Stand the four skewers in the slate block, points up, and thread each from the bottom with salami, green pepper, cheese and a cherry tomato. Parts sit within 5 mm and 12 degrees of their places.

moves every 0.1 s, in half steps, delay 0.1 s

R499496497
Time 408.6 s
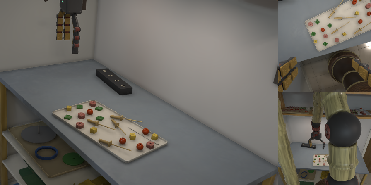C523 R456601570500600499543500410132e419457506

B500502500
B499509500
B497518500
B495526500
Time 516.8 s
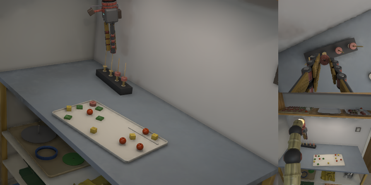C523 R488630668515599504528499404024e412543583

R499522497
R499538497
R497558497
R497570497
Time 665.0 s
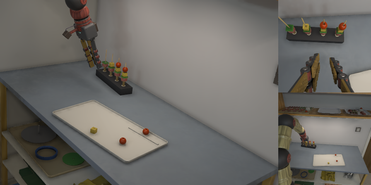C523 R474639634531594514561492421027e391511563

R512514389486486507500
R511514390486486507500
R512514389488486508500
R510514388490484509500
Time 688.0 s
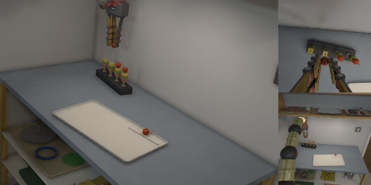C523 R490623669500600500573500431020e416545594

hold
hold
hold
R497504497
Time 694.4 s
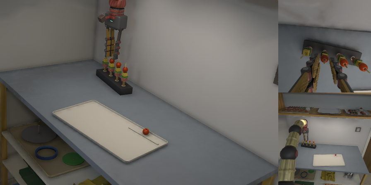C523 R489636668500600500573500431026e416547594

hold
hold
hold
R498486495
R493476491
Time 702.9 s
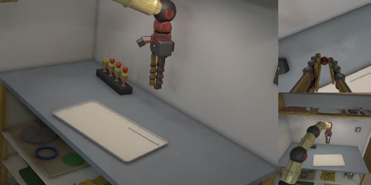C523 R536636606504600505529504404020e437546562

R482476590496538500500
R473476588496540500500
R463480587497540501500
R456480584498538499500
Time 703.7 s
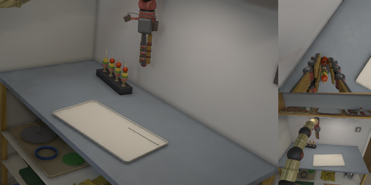C523 R519628643507600496472498404020e429551584

R420482576498540495500
R420480576500540496500
R420480576500538496500
R423482575500536494500
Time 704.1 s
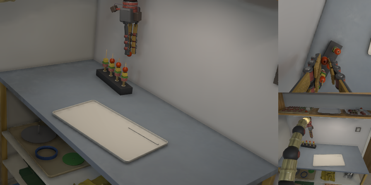C523 R503624660509599492446498416020e420549593

R423482575500532494500
R424480573500526496500
R432482563499514497500
R443488551
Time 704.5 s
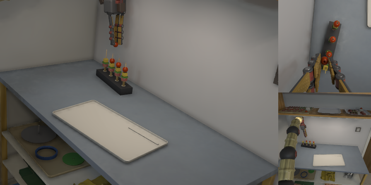C523 R487621676511599489431500427020e412552602

R459490533
R474492518
R487494506
hold
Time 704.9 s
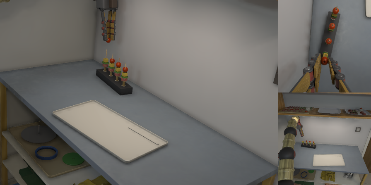C523 R481620682511599489431500427020e410554605

hold
hold
hold
R496506494
R495516491
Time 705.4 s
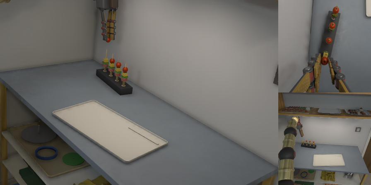C523 R481621682511599489431500427020e410554605

R495524491
R497526492
R497526492
R498522495
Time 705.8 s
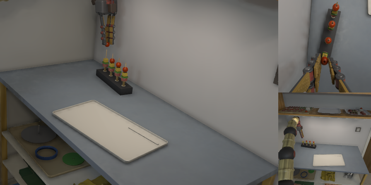C523 R481627681511599489431499427020e409553605

R498520495
R497524497
R498538495
R498552495
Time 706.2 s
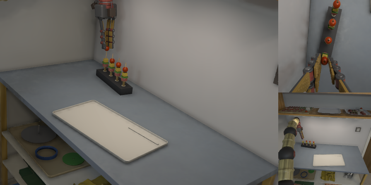C523 R481631681512599490431500427020e409553605

R500552496
R499538497497500501513
R498520495
R496510494500500500500
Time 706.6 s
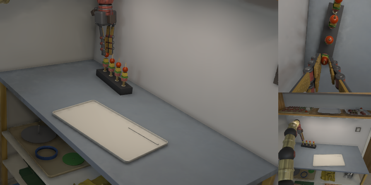C523 R481638682511599488431499427020e410556606

hold
hold
hold
hold
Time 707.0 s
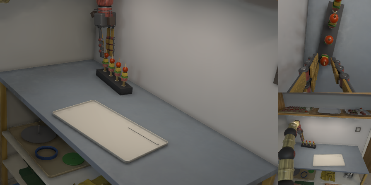C523 R481639681511599489431500427033e410556606

hold
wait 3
R499494493
hold
R499496493
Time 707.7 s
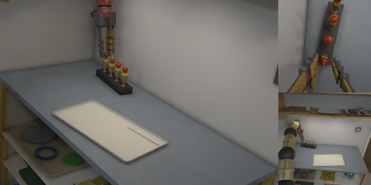C523 R481639681511599489431500427033e410555605

hold
hold
R499492497502500501500
R499490497505500504500
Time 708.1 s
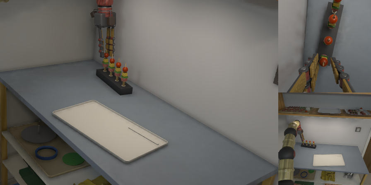C523 R481639681511599489431500427033e410555605

R499486497508500507500
R499482497509500510500
R498480499511500511500
R500480500511500511500
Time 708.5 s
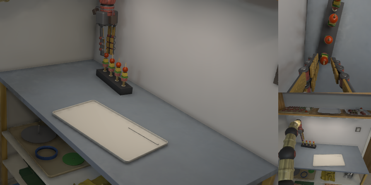C523 R481636681505600495431500427033e412553603

R501484498510500508500
R499488497506500507500
hold
hold
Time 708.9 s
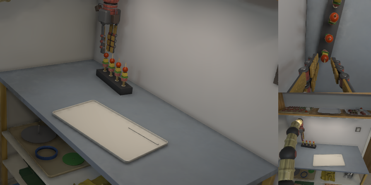C523 R481634681500600500431499427033e413553601

hold
R500496496501500498477
hold
hold
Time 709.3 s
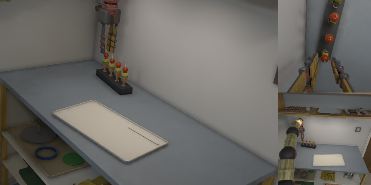C523 R482635681500600500431500427033e413552601

hold
hold
hold
hold
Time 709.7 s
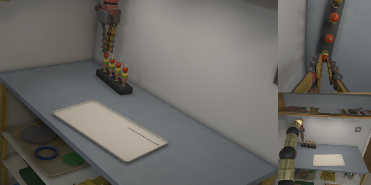C523 R482635681500600500431500427009e413553601

hold
R497498497
R497502497
R497508497
R499514497
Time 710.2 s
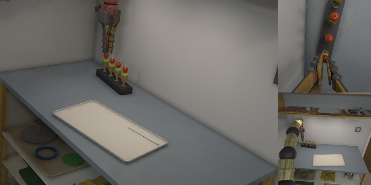C523 R481636681500600500431500427009e413553601

R499514497
R498518495
R498516495499500502517
R497506497
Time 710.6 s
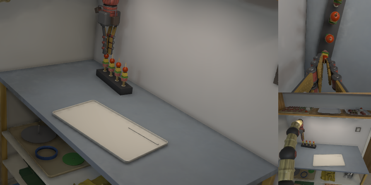C523 R482637681500600500431500427009e413554602

R497496497
R498488495
R498486495
hold
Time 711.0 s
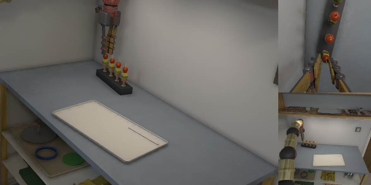C523 R482636681500600500431500427026e413553601

hold
hold
hold
R490494503
R482494512
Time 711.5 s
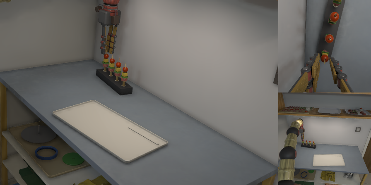C523 R481636682500600500431500427026e413553602

R468492526
R457492532
R454490523
R454490501500502500529
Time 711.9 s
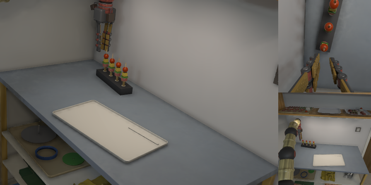C523 R473635688500600499431500427026e409553604

R447490470
R438492445
R430492427
R429494420
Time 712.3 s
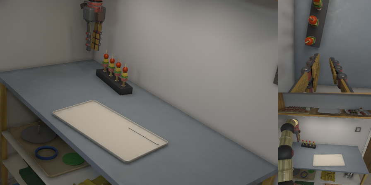C523 R461634678500600500431500428026e400535596

R436496427
R446496440499498502500
R463498457
R479496472
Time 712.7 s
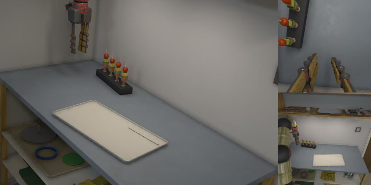C523 R449634666500600500431500427044e393523587

R491496486
hold
hold
hold
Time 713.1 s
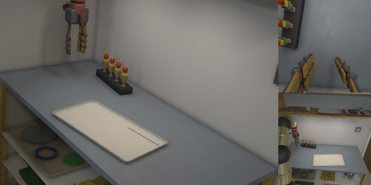C523 R448634664500600500431499427055e392522586

hold
hold
R500496500
hold
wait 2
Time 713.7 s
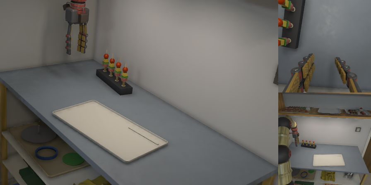C523 R448634665500600499431499427055e392522586

hold
hold
hold
hold
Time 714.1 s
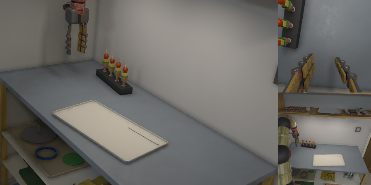C523 R448634665500600500431499427055e392522586

hold
hold
hold
hold
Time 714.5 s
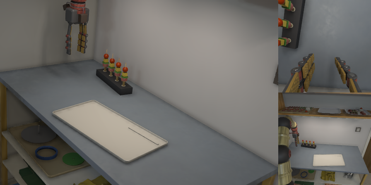C523 R448634665500600499431499427055e392522586

done
